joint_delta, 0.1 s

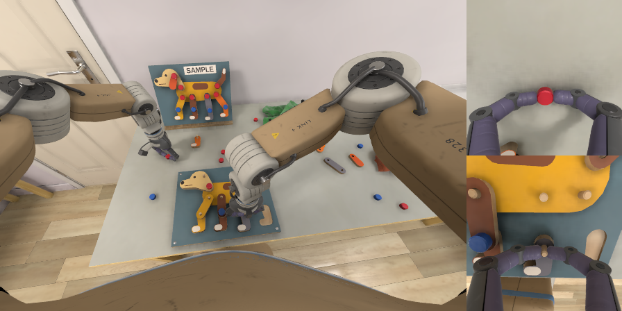R joints 96 -11 -114 108 -66 -3 -71, 247 -37 26, -1 -2 -100, 13 -99 2, 3, tips 0 -10 130, 0 9 130. L joints 92 17 -127 57 -58 19 19, 494 283 -3, 0 1 -100, 45 89 1, 17, tips 0 18 129, 0 -15 128. Torso joints 475. Base. Head 0 53. Camera 98 2 555, 59 0 -81, 0 -100 0

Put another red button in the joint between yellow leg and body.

R496499496497502496498497t500512493i500480486 L500500500501500499500484t500489494i500516491 B500500500 E501500
